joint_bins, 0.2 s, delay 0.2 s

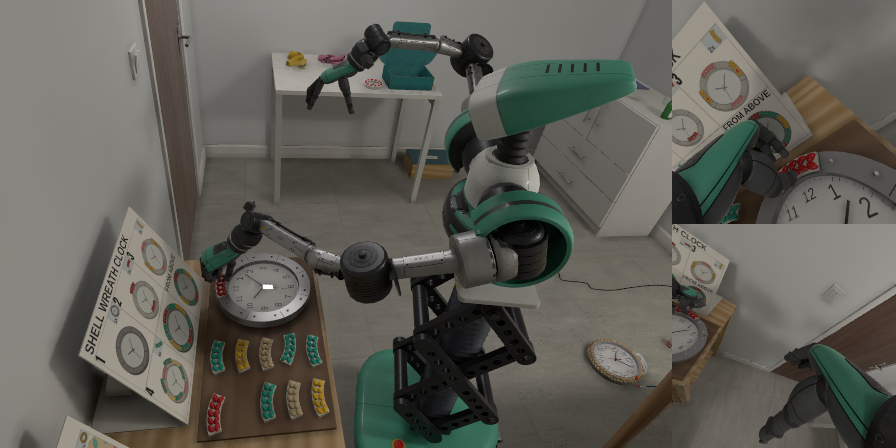R joints 4 115 22 116 101 -67 37, 442 -309 410, 0 0 -100, 100 0 0, 96, tips 15 -12 123, 21 106 124, 4 106 125, -13 107 122, -28 104 102. L joints 76 12 -86 52 42 -61 66, 672 74 67, -1 -1 -100, -97 -24 1, 11, tips 15 -28 125, 15 -64 125, 7 -43 75, -10 -41 66, -21 -39 60. Torso joints 314. Base. Camera 369 909 955, 1 -79 -62, -99 -9 10

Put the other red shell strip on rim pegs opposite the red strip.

127 128 128 128 128 129 128 255 128 128 128 128 128 128 128 128 128 128 128 128 128 128 128 126 154 130 153 129 129 125 53 128 127 128 128 128 128 128 128 128 128 128 128 128 128 128 128 128 128 128
